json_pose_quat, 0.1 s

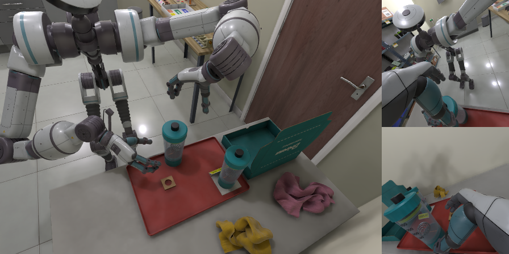R 617 171 106, -3 87 -50, 100 4 1, 100, tips 21 -2 153, 30 118 155, 6 118 155. L 584 325 330, 0 0 -100, 81 59 -1, 113, tips 22 9 153, 30 -124 155, 6 -125 154. Base. Camera 1112 94 824, -61 29 -74, 33 94 9
{"right": {"position": [0.617, 0.171, 0.106], "rotation": [0.358, -0.598, -0.624, -0.352], "gripper": 0.100, "thumb": [0.021, -0.002, 0.153], "index": [0.030, 0.118, 0.155], "middle": [0.006, 0.118, 0.155]}, "left": {"position": [0.584, 0.325, 0.330], "rotation": [0.000, -0.452, -0.892, 0.003], "gripper": 0.113, "thumb": [0.022, 0.009, 0.153], "index": [0.030, -0.124, 0.155], "middle": [0.006, -0.125, 0.154]}, "base": [0.000, 0.000, 0.000]}

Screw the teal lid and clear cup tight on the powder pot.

{"done": true}
